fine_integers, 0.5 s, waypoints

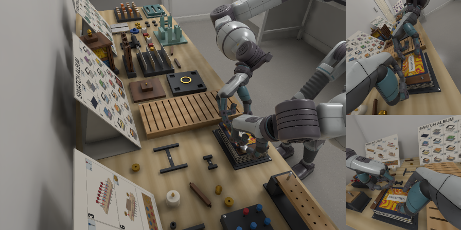R 781 151 72, 13 70 -71, 98 -18 0, 26, tips 24 26 153, 22 90 154, 9 54 91. L 836 252 63, 1 -1 -100, -15 99 -1, 8, tips 24 -37 133, 27 -75 135, 9 -56 79. Base. Camera 1245 590 650, -33 -66 -67, -89 45 -1
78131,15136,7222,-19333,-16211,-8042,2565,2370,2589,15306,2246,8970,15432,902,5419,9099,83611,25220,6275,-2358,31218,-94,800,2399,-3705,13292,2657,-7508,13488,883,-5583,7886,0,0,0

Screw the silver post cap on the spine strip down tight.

78240,15086,6789,-19368,-16204,-7964,2603,2169,2571,15302,2185,9031,15440,902,5416,9051,83598,24981,6066,9849,29773,29,0,2558,-5038,12712,2854,-6238,12890,884,-5607,7889,-13,-1,0
